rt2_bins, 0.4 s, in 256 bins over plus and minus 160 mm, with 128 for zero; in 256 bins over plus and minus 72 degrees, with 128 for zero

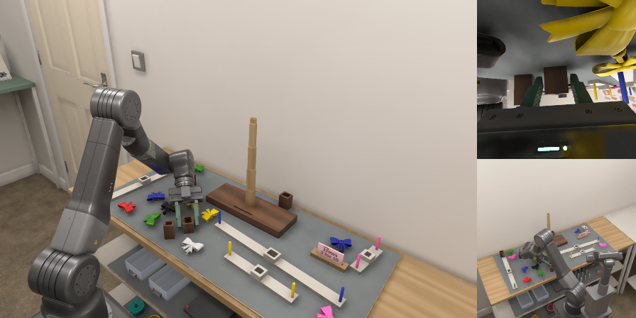R 456 -6 32, -51 -60 -62, 77 -64 0, 46. Base. Camera -161 -703 773, 69 55 -48, 63 -78 2

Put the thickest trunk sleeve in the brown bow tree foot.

0 128 128 128 128 128 128 204 128 128 128
